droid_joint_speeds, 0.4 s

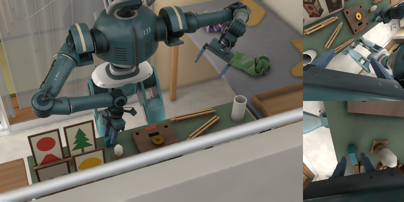R joints 69 44 -96 130 -119 100 -16, 311 -187 46, 6 -27 -96, 97 25 -1, 44. L joints 74 90 -54 126 -52 90 -3, 295 277 289, -6 -50 -86, -68 -62 40, 110. Torso joints 376. Base. Camera 1559 -474 1378, -70 27 -66, 36 93 0

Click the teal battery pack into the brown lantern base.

[-0.01, 0.00, -0.01, 0.00, -0.02, 0.00, -0.02, 0.96, 0.00, 0.00, 0.00, 0.00, 0.00, 0.00, 0.00, 0.00, 0.000, 0.000, 0.000, 0.000]
